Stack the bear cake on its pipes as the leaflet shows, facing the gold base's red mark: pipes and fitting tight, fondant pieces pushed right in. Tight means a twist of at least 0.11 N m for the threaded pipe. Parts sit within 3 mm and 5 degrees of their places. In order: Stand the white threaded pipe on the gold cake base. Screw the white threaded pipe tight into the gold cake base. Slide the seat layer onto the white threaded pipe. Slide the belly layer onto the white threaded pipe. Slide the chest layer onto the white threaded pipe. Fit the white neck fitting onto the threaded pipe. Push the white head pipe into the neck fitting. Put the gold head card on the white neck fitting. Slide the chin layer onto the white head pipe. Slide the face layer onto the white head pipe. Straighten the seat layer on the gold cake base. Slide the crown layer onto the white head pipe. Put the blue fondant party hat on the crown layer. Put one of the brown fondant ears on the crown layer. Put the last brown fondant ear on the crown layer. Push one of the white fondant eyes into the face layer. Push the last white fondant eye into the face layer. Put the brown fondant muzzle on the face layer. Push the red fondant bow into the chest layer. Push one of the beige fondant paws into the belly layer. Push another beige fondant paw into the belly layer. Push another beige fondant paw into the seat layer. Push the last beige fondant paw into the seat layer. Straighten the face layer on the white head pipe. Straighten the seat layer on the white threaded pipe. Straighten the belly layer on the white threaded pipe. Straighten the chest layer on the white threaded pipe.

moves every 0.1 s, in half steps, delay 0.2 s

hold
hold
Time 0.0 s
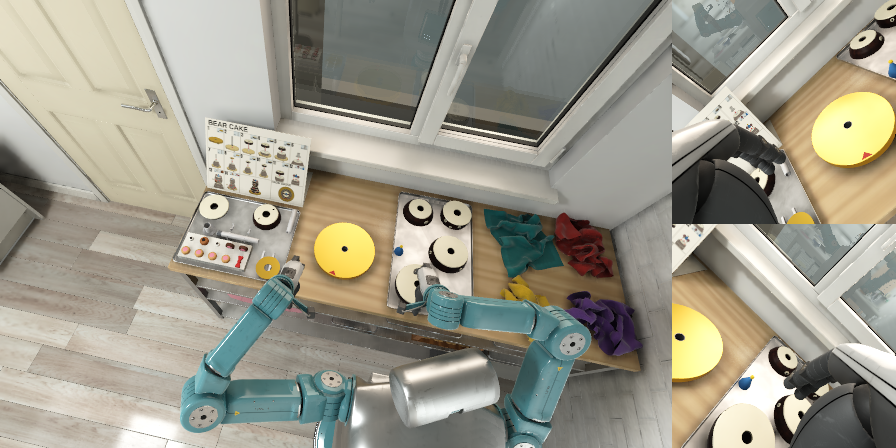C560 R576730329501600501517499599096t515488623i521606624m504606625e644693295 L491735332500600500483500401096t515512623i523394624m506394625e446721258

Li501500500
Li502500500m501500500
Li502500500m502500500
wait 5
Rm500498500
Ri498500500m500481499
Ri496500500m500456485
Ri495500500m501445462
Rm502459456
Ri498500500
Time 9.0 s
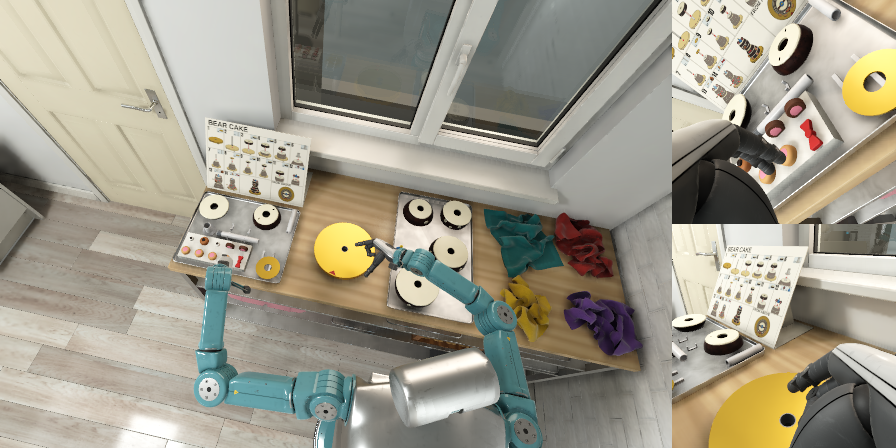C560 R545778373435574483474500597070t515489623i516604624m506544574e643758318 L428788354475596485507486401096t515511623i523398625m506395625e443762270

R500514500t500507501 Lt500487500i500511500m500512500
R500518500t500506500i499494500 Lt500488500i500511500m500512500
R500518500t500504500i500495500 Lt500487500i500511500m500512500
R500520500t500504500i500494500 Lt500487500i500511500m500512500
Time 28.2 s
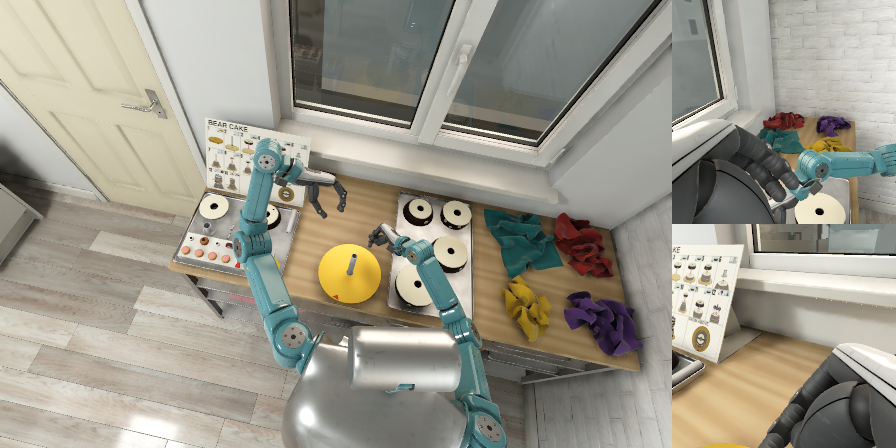C560 R551782391433574500499499600000t511564608i524518602m506547563e618763306 L515702374536577447412509454032t515476624i524430625m506429626e459729359

R511574421t501493504i498513511m500501498 L524564494498442525500e448504462
R510562438498498499500t500488507i502517512 L524562494498442525500e463498472
R507542458t499483508i501521513 L523560495498442523500
R504520478t499480509i502523512m500500498 L523562495498440523500
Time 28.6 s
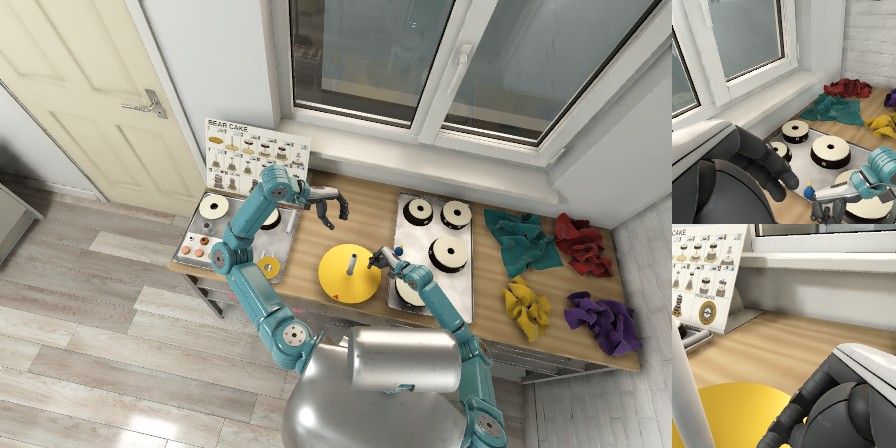C560 R554798374433574500500499600000t511558612i520529614m506549562e630777291 L520716373540584464441493419032t515477625i524430625m506429626e444730349

R503508492t500484506i502515506m501497500 L525564494498440525500
Rt501499500i501499499m500496503 L525562494499442525500
Rt505526487i505473483m500497505 L525560494498442523500e540482529
Rt509543471i508460464m500499503 L527562495498440523500e546468531
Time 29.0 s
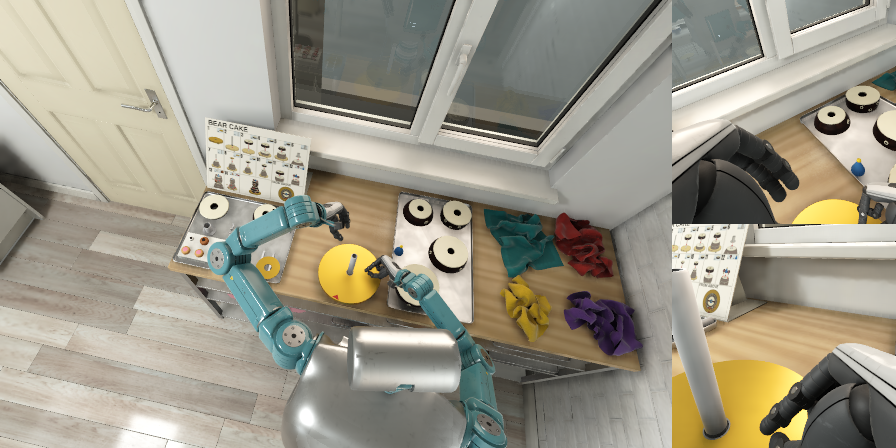C560 R555801371433574500499499600000t510540620i522549625m506547562e631779289 L525729372538590478478486404032t515477625i524430625m506429626e445730349

Rm500501499 L527564495498440525500e559462536
Rt507517488i507490490m500500497 L527562495498440525500e569458538
Rt504505498i502508509m500501498 L529562496498442525500e571444532
Rt502499502i500513513m500501498 L529564497498442525500e581424523
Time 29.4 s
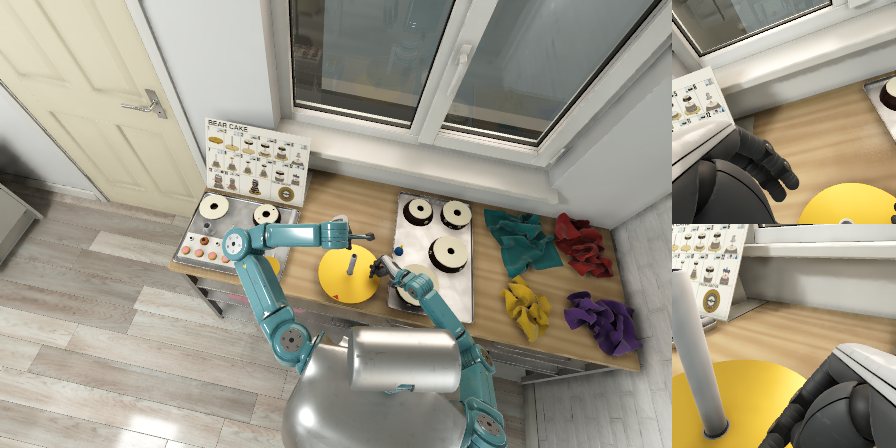C560 R555801371433574500499500600000t511563608i524518603m506548564e631778289 L530742372527596492524485404032t515477625i524430625m506429626e455724356

Rt501494504i499513511 L527566497498440525500e591426518
Rt500489506i502516512m500501498e500500500 L524564498498442525500e596448515
Rt500484507i502520512e502500501 L520556499499448521500e592468510
Rt500479508i502523511m500500498 L515542499498460516500e571478504
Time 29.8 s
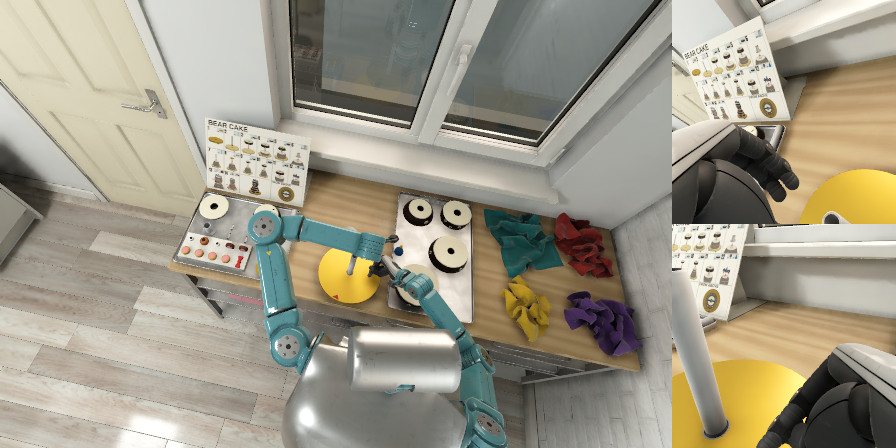C560 R555800371433574500499500600000t511560611i522526613m506549563e631778289 L535756371511599499564492424032t515477625i524430625m506429626e472710362

Rt500483506i502516506m500497499 L511528498499474510500e547482500
Rt500490504i500511504m500496502 L507514498501488504500e526490499
Ri500506502m500496504
Rt504519492i503482490m500498505 L500500500500500500500
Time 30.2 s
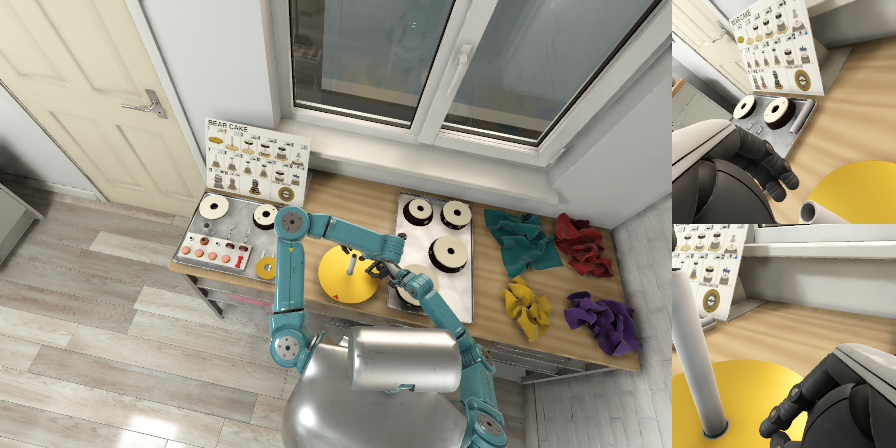C560 R555801371433574500499500600000t510540620i522548625m506547562e631778289 L538764371500600500582500443032t515477625i524430625m506429626e488705363

Rt508539478i507461472m500499503
Rt510545467i514457459m501500500
R500502500t509532477i511474475m500500497 L500504500t500499500i500501500m500501500
R500504500t505512492i504501502m500501498 L499510502e504500499
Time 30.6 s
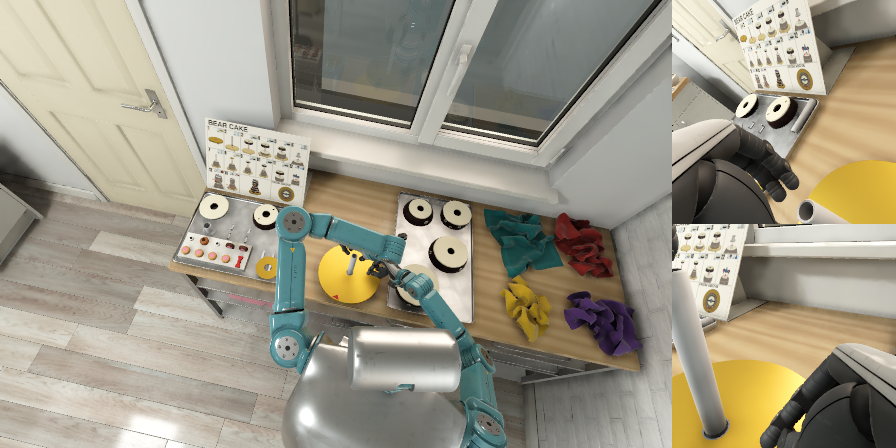C560 R555800371433574500499500600000t511560610i523520606m506545566e631778289 L538764371500600500582500443032t515477625i524430625m506429626e489704363

R500508500t503504498i502509510m500501498 L499518502e503490497
R500510500t503499501i501512511m500501498 L502526501e510490497
R499514502t501494504i499512509m500501498 L502530501e514490497
R499514502t500488507i502517512m500501498 L500528500e510490497
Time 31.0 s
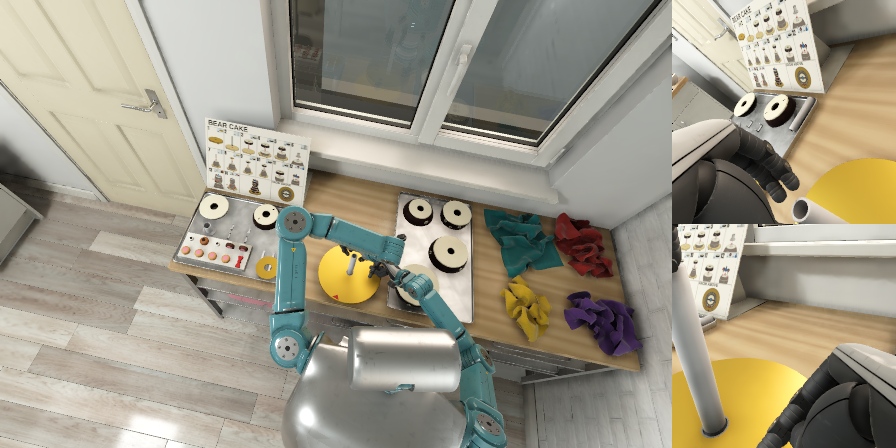C560 R555802371433574500499500600000t511561610i523523610m506549565e631779289 L538767371500600500582500443030t515476625i524431625m506430626e489704363

R500514500t500482508i502522513m500501498 L498522499e505492498
R500510500t500480508i502523511m500499498 L500514500e507496498
R500508500m500496500 Le505494498
Rt501504498i502494497m500496502 L500502500
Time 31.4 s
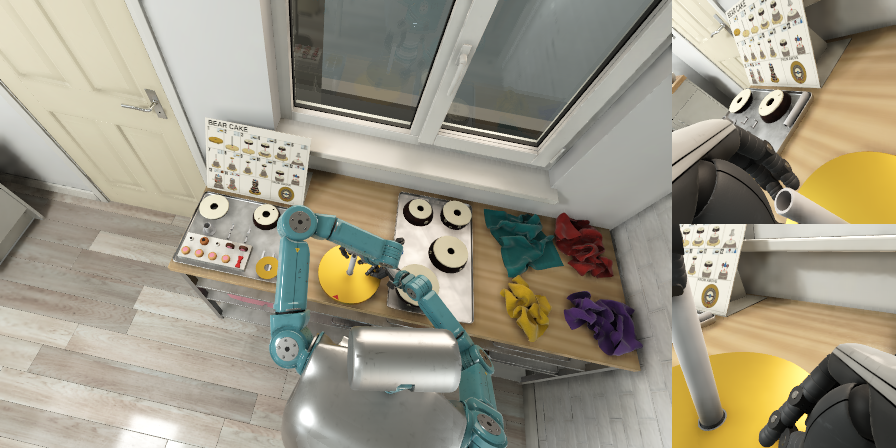C560 R555804372433574500499499600000t511548617i523545624m506549563e630779288 L538773371500600500582500443030t515476625i524431625m506430626e492702362

Rt503524485i507468478m500497504
Rt506537470i507458461m500499502
Rt505529477i510472474m500500499
Rt504513491i509493493m500501498
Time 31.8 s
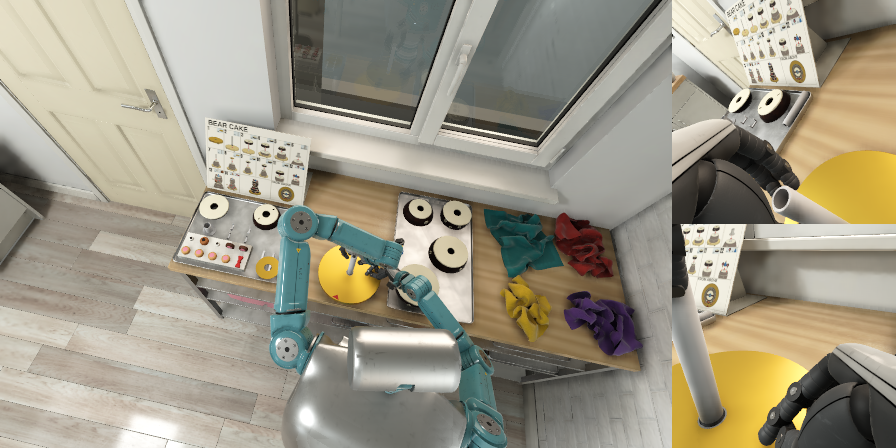C560 R555805372433574500499500600000t510556612i519532616m506545565e630780288 L538773371500600500582500443030t515476625i524431625m506430626e492701362

Rt502502500i503510512m500501498 L500500500
Rt502498503i501512513m500501498 Lt500495500i500504500m500505500
R500504500t501494505i499513511m500501498
Rt500489507i502516511 L500500500500510500500t500495500i500504500m500506500
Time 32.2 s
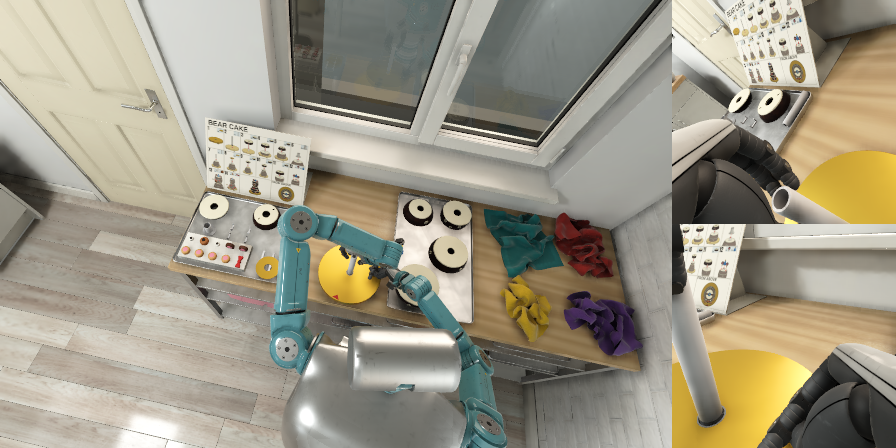C560 R555805372433574500499500600000t511562608i523522608m506549564e630780288 L538773371500600500582500443030t515476625i524431625m506430626e492701362

Rt499485508i502519512m500500498 L500500500500530500500t500495500i500504500m500506500
R500502500t499480509i502522511m500500498 L500500500500554500500t500496500i500504500m500506500
Ri503514506m501497499 L500500500500574500500t500495500i500504500m500506500e451492493
Rt499495503i502499500m501496501 L500500500500586500500t500499500i500501500m500501499
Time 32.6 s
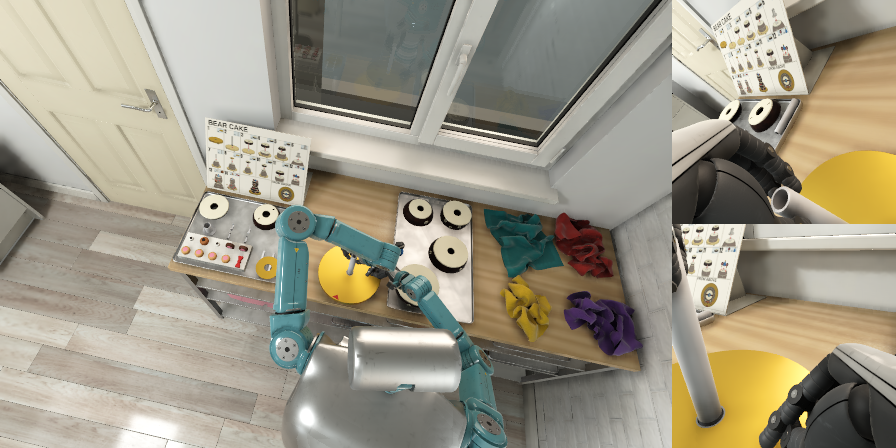C560 R555805372433574500499499600000t511555613i522539621m506549562e630780288 L538773371500600500573500432017t515469625i524436625m506438626e490701362

R499508497t500504498i501485492 L501500498500594500500t500493498i499503499m500504498
Rt500503499i500486493m500499501 L501500498500596500500t501485494i499507497m500507496e405508481
L498500499500594500500t501480492i498511496m500511495
Rt501501501i506498500m500501499 L500498500500588500500
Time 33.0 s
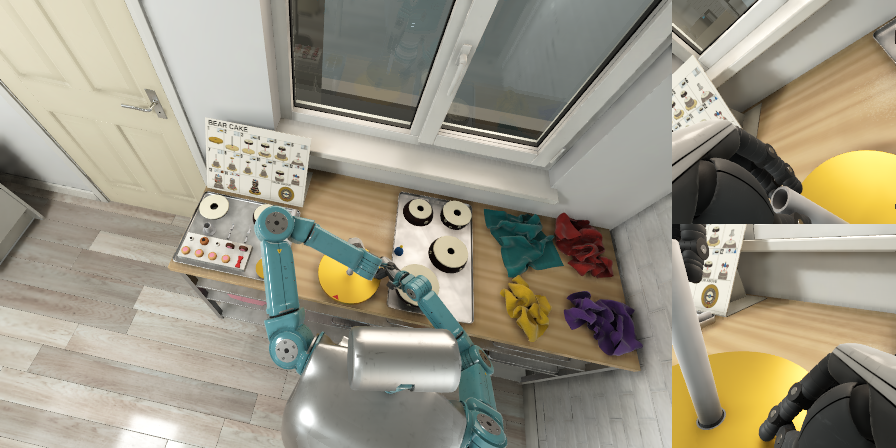C560 R554805372432574500499499600000t511551615i520541622m507545563e630780288 L538773371500600500517500401014t516467624i524436626m506439626e477701360

Rt502502500i504493497 L500498500500582500500t501482494e414526467
L501498498500576500500t501485495i499509498m499510496
L503498499498570499500t501483494i499510497
Rt501502500i504492495 L500498500498564499500m499511495e453534477
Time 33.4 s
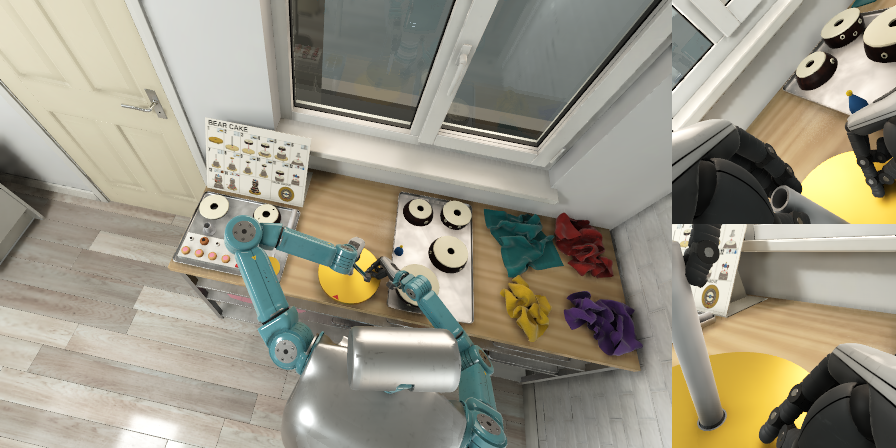C560 R554804372432574500499499600000t510551615i518540622m507546562e630779288 L538774371499600500449500414013t516466624i524437625m506439626e454707352

Ri504493495 L500498500500560500500
Rt501502501 L500498500500556500500t500488496i498507498m500508497
Ri503496496 L500498500500552500500m501507497
L500498500500550500500t500487496
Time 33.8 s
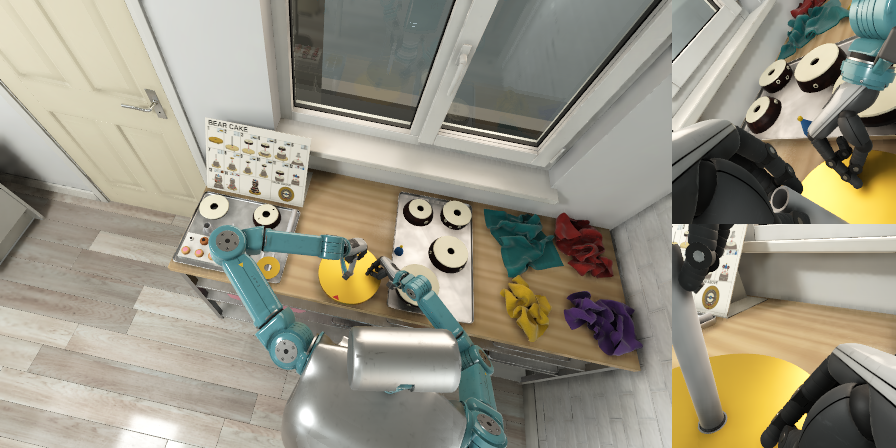C560 R554804372432574500499499600000t509551615i519537619m507546562e630779288 L538774371500600500417500445013t516466624i524437625m505440625e446712348

Rt501502501 L500498500500548500500m500508496
L500498500500548500500t500485495i499509497m500509496
Ri503496498 L500498500500550500500t501483494i499510497m499510495
Rt501502500 L499498502499552502500t501482493m500511495
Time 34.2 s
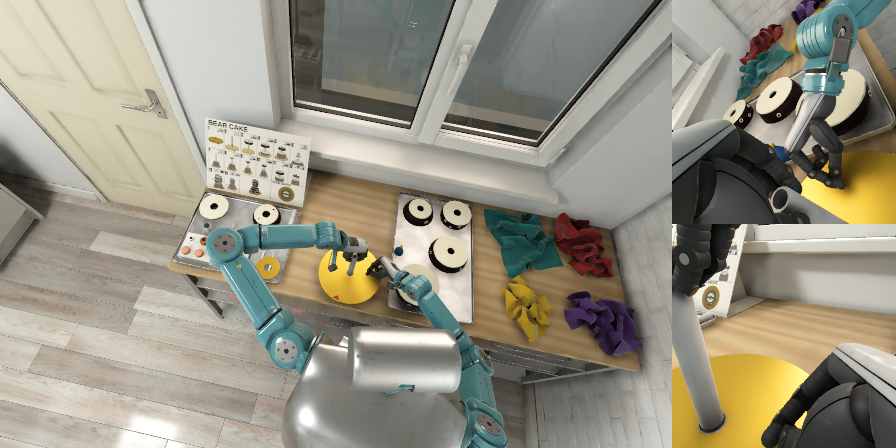C560 R554804372432574500499499600000t509551616i519538618m507546562e630779288 L538773371500600500404500473013t516466624i523437625m506439626e445713348

Ri503495498 L499498502499556502500t501484494i499509497m500509495
L500498500500560500500t500488496i499507498m500507497
L500498500500566500500e536504525
Ri504494497 L500498500502574501500
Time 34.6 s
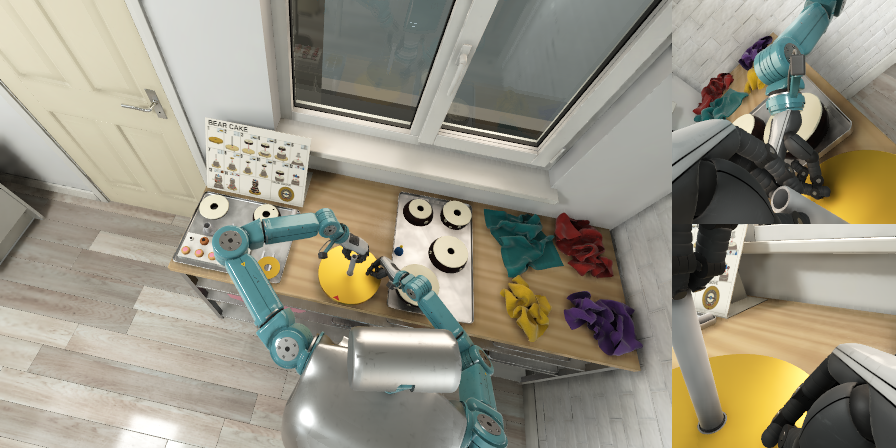C560 R554804372432574500499499600000t509552616i519538619m507546562e630779288 L538773372500600500402500518013t516466624i524438625m506439625e449716352

L500500500502584501500m500508497
L499500502500592500500e568500535
Rt501502501i504495496 L499498502499596502500
L500498500499598502500t501487496
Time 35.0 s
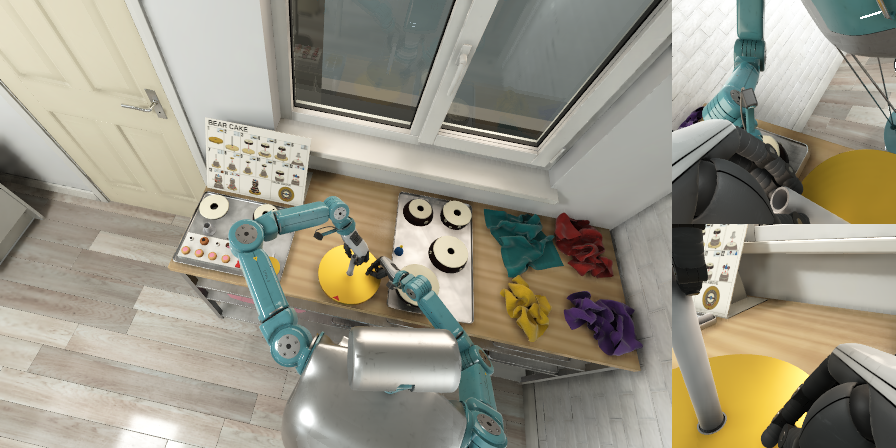C560 R554804372432574500499499600000t509552616i519538619m507546562e630780288 L538774372500600500424500565013t515466624i524438625m506439626e457717357

L500500500500598500500t501488496e584500526
L499500502500598500500
L499498502501600503500e581486512
Rt500502500 L500498500501600503500
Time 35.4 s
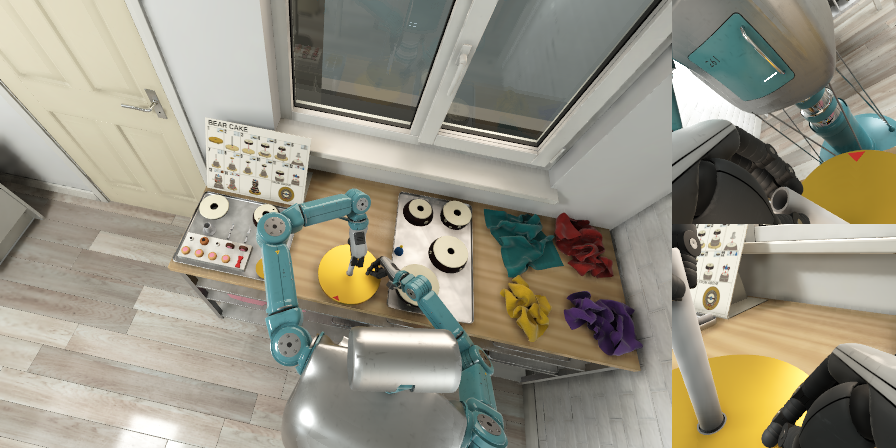C560 R554804372432573500499499600000t509553617i519538618m507546562e630779288 L538773372501600500485500599013t515467624i524438625m507439626e475717364

L500498500502598501500e561484503
Ri504494498 L499498502500596500500e549480499
Ri504494497 L499498502500590500500e541464493
L499498502500576500500
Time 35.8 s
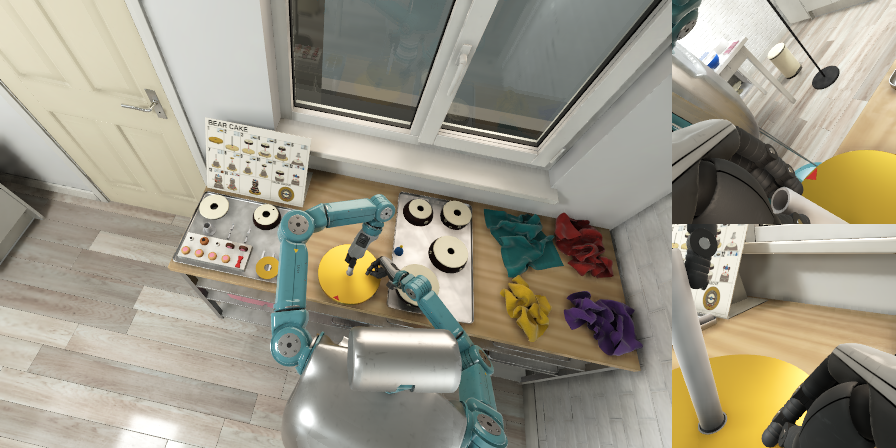C560 R554804372432573500499499600000t509553617i519539619m507546562e630779288 L538773371500600500556500583013t515467624i524438625m507440626e490715365

L500498500500554500500e517480495
Rt500501501i504494496 L500498500500534500500t502485495m499508496
Ri504494495 Lt502487496m499507497
L499498502
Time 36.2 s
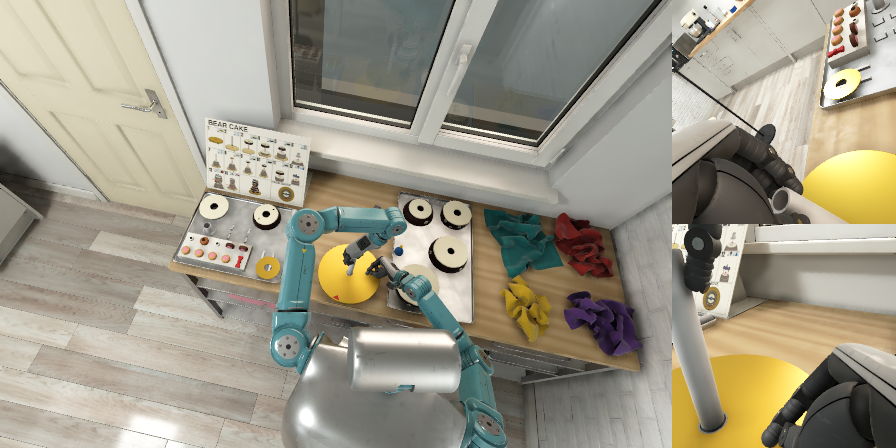C560 R554804372432573500499498600000t509553617i519538619m507546562e630780288 L538774371500600500589500546013t515467624i524438625m507440626e497710364

Rt501501501i504495496 Lt501487496
Rm500499501
Lt500492498i499503499m500503499
Rt501499502i506502500m500500499 Lt500499500i500501500m500501500
Rt500492505i506506503m500500497 Lt500501500i500499500m500499500
Rt499485507i505511505m500500498 Lt500501500i500498500m500498500
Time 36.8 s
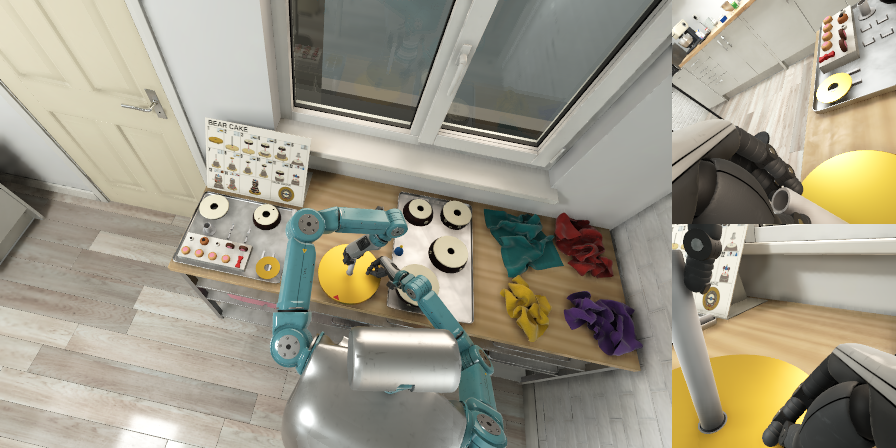C560 R554804372432574500499498600000t509554617i519539618m507545563e630780288 L538773371500600500590500543014t516468624i524438625m506440626e497709364

Rm500499502 Lt500502500i500498500m500498500
Rm500499504 Lt500502500i500497500m500497500
Rt497492503i501497499m500499505
Rt497500500i501491496 Li500499500
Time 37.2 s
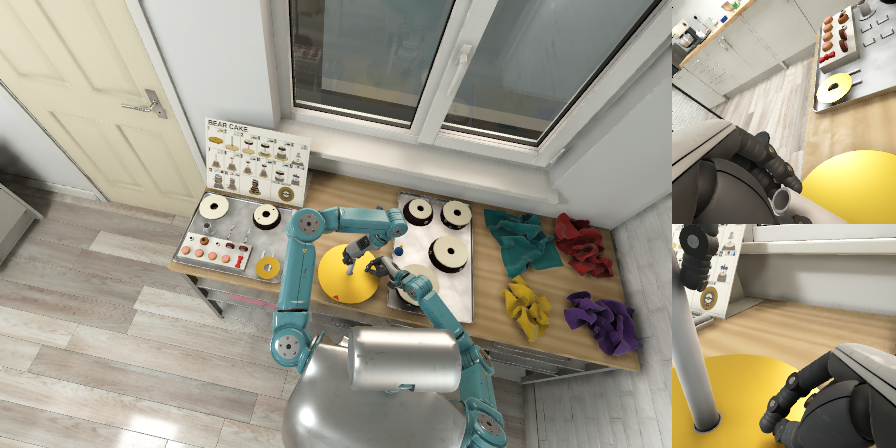C560 R555804372432574501499498600000t513553620i524549622m507545562e630780288 L538773371500600500590500543018t516470625i524435626m506437626e497709364

Rt498503498i499485492m500500501 Lt500501500m500498500
Ri497488494m500500498
Rt496496502i503498500m500500497 L499502502500488500500t500504500i500498500m501496500
Rt498488505i506506503m500500497 L499502502500464500500m501497499
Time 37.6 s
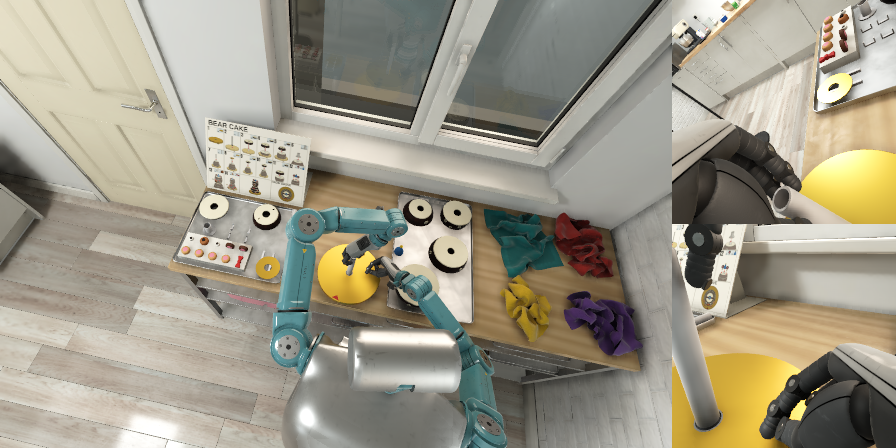C560 R554804372432573500499498600000t510554618i519542619m507545565e630780288 L538773371500600500590500544022t516471624i524434625m506435626e497709364

Rt499486506i506508504m500500498 L501500503500436500500
Rm500499501 L499500502500412500500e473510503
Rt495489504i500502501m500499504 L497502501500398500500e461504501
Rt496497500i501493497 L497500501500388500500
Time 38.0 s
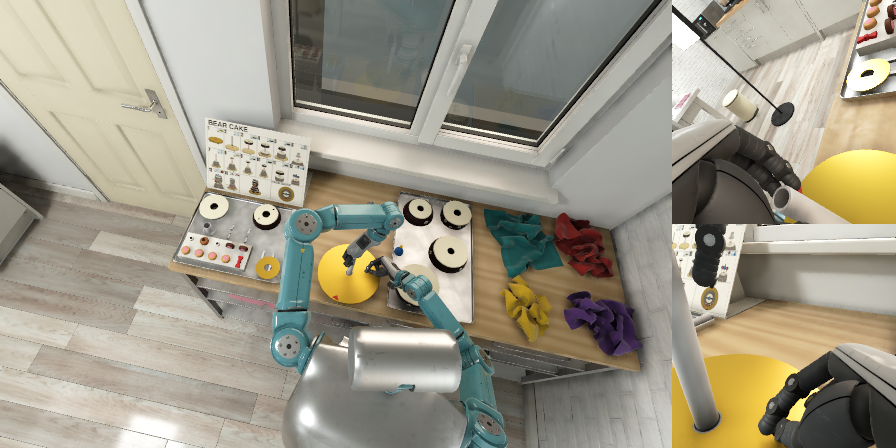C560 R555804372432574501499498600000t513552620i525547622m507545562e630780288 L538773372500600500570500571028t515475625i524432626m507432625e495711365

Rt497504497i499484492m500500501 L497500501498384499500e424504494
Rt497504497i497487493m500501499 L497502501498384499500
Ri501489494m500501498 L497500501500384500500e402496478
Rt498497502i507499500m500500497 L498500499500382500500
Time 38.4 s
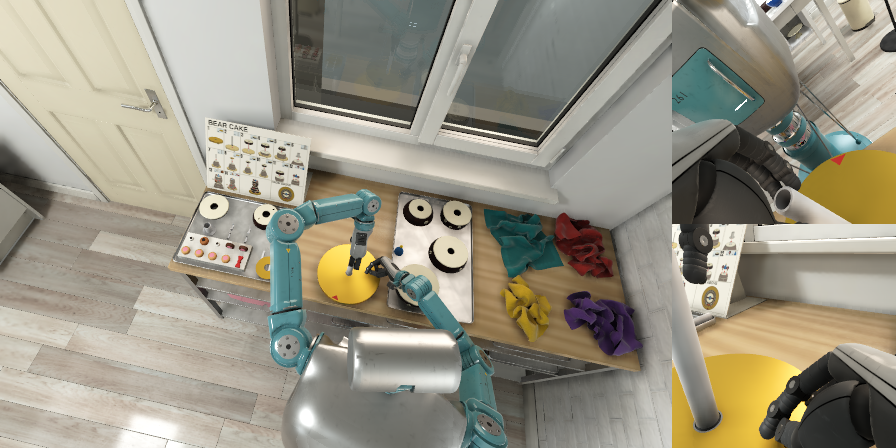C560 R554804372432573500499499600000t512553619i520542620m507544565e630779288 L538773372500600500495500600028t515475625i524432626m507432625e483712364

Rt499490504i507506503m500500497 L500500500500382500500
Rt499487505i506508504m500500498 L500500500501384498500
Rm500499502 L498500499501390498500
Rt496494502i501499500m500499504 L499500497499404497500
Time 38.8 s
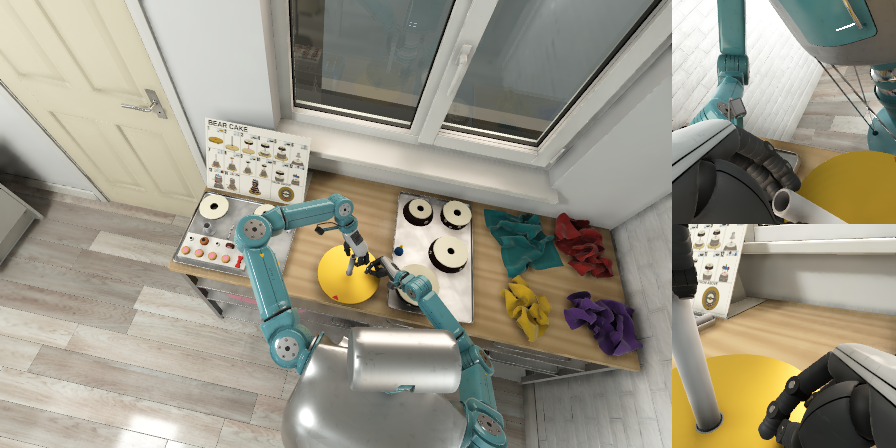C560 R555804372432574500499499600000t512553619i524544621m507545562e630779288 L538773372499600500420499560028t515475625i524432626m507432625e462712358

Rt496502499i500492497 L501498498499426497500t500498500i499501500e459506473
Rt497505497i498485492m500501500 L503498499499448497500t500493498i499503499m500502499
Ri498487494m500501498 L502500501500468500500t500497500i500502500m500501500e486512493
Ri501489494 L500500500500486500500t500496500i500505500m500504500
